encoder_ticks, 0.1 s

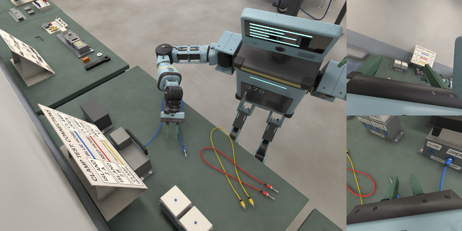R joints 100 73 -78 120 66 -50 27, 544 -299 104, 62 30 -73, 44 -90 1, 31. L joints 73 99 33 142 -77 63 61, 283 262 523, 92 -37 -7, -36 -92 17, 110. Torso joints 415. Base. Camera 1072 82 1025, -53 -37 -76, -53 85 -4
3188,2883,1161,3415,2803,1482,2353,31,2881,3173,2422,3662,1172,2764,2741,110,415,0,0,2048

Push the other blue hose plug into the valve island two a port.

3165,2891,1153,3438,2886,1539,2203,31,2881,3173,2422,3662,1172,2764,2741,110,415,0,0,2048
